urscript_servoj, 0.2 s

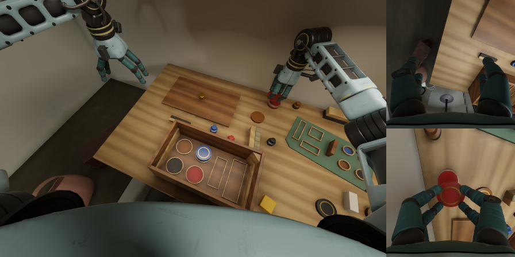R joints 67 35 -56 60 -116 97 35, 593 -306 871, -1 1 -100, -95 31 1, 31, tips 19 -23 130, 19 24 131, -19 24 131, -19 -23 130. L joints 108 52 -103 92 -79 91 -52, 513 270 995, 0 0 -100, 0 -100 0, 112, tips 19 66 131, 19 -66 131, -19 -66 131, -19 66 131. Torso joints 665. Base. Camera 122 6 1348, 50 4 -87, 8 -100 0
servoj([1.1618, 0.6142, -0.9836, 1.0420, -2.0209, 1.6853, 0.6150]) # right
rq_move(184) # right
set_thumb([0.019, -0.023, 0.130]) # right
set_index([0.019, 0.024, 0.131]) # right
set_middle([-0.019, 0.024, 0.131]) # right
set_ring([-0.019, -0.023, 0.130]) # right
servoj([1.8855, 0.9132, -1.7941, 1.5995, -1.3822, 1.5879, -0.9033]) # left
rq_move(0) # left
set_thumb([0.019, 0.066, 0.131]) # left
set_index([0.019, -0.066, 0.131]) # left
set_middle([-0.019, -0.066, 0.131]) # left
set_ring([-0.019, 0.066, 0.131]) # left
set_torso([0.665])
set_base([0.000, 0.000, 0.0000])

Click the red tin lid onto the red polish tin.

servoj([1.1595, 0.6155, -0.9882, 1.0410, -2.0269, 1.6723, 0.6119]) # right
rq_move(217) # right
set_thumb([0.018, -0.012, 0.127]) # right
set_index([0.019, 0.006, 0.125]) # right
set_middle([-0.019, 0.007, 0.125]) # right
set_ring([-0.019, -0.006, 0.125]) # right
servoj([1.8849, 0.9128, -1.7940, 1.5981, -1.3815, 1.5879, -0.9044]) # left
set_base([0.000, 0.000, -0.0001])
